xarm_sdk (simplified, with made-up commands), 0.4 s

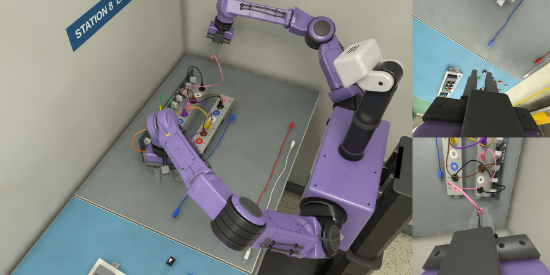R 632 -376 236, 21 14 -97, 94 24 24, 11. L 520 237 232, 0 18 -98, -93 -35 -7, 21. Base. Camera 149 740 1149, 27 -59 -76, -91 -42 0
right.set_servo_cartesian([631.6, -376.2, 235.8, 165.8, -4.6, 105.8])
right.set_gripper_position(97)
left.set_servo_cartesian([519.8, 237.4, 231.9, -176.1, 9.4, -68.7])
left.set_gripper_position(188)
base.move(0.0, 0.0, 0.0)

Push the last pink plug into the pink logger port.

right.set_servo_cartesian([582.1, -355.4, 202.6, 171.1, -20.3, 94.4])
right.set_gripper_position(0)
left.set_servo_cartesian([519.5, 237.1, 231.9, -176.0, 9.4, -68.7])
base.move(-0.1, 0.0, 0.0)
